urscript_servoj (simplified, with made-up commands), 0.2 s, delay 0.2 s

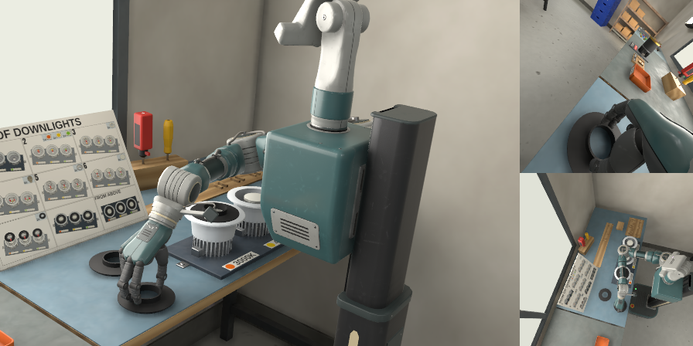R joints 72 10 -93 115 62 -56 15, 301 211 17, -1 0 -100, -3 100 0, 56, tips 15 8 124, 24 78 126, 6 80 125, -10 40 66, -21 39 60. Torso joints 639. Base. Camera -474 968 664, 54 -78 -33, -80 -59 9
servoj([1.2493, 0.1820, -1.6155, 2.0078, 1.0829, -0.9816, 0.2686])
rq_move(107)
set_thumb([0.015, 0.008, 0.124])
set_index([0.024, 0.078, 0.126])
set_middle([0.006, 0.080, 0.125])
set_ring([-0.010, 0.040, 0.066])
set_little([-0.021, 0.039, 0.060])
set_torso([0.639])
set_base([0.000, 0.000, 0.0000])

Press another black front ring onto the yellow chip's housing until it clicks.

rq_move(155)
set_thumb([0.016, 0.025, 0.123])
set_index([0.023, 0.071, 0.125])
set_middle([0.006, 0.072, 0.124])
set_ring([-0.010, 0.040, 0.063])
set_little([-0.020, 0.039, 0.057])
set_base([0.000, 0.000, 0.0001])
